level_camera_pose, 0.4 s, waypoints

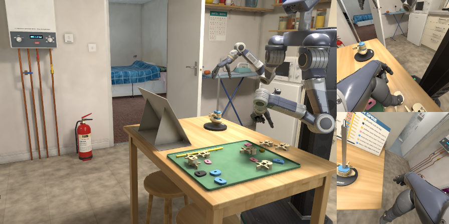R 380 237 1939, 0 100 0, -100 0 -5, 96, tips 15 -12 123, 21 106 124, 4 106 125, -13 107 122, -28 104 102. L 530 413 1409, 52 84 13, 24 0 -97, 43, tips 15 -7 124, 15 -86 125, 6 -44 74, -10 -40 66, -21 -39 59. Base. Camera 1275, 0 25 97, 100 -1 0
R595559735500600500400500495096t500500500i500500500m500500500r500500500l500500500 L632603602552584513524500403043t500500500i500500500m500500500r500500500l500500500 B500500500

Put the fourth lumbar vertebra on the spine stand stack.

R595559734500600500400500495096 L651615587555582516529499404043l500500499
